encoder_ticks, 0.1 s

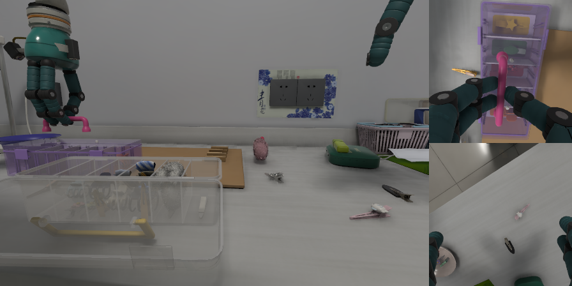R joints 137 52 -71 105 112 -98 -4, 439 -33 942, 0 0 -100, 0 100 0, 126, tips 0 -75 146, 12 74 147, -12 74 147. L joints 139 136 -98 120 -79 98 44, 324 507 867, 1 0 -100, 86 51 1, 4, tips 0 12 145, 12 -9 147, -12 -10 147. Torso joints 306. Base. Head 34 10. Camera 163 53 885, 81 56 -17, 56 -83 0
3607,2640,1235,3244,3325,937,2005,126,0,-75,146,12,74,147,-12,74,147,3634,3591,938,3410,1152,3164,2545,4,0,12,145,12,-9,147,-12,-10,147,306,0,0,2048,2439,2161

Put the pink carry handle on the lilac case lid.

3607,2639,1235,3244,3325,937,2005,126,0,-75,146,12,74,147,-12,74,147,3631,3587,932,3410,1146,3152,2546,0,0,3,142,12,-2,144,-12,-3,144,306,0,0,2048,2438,2161
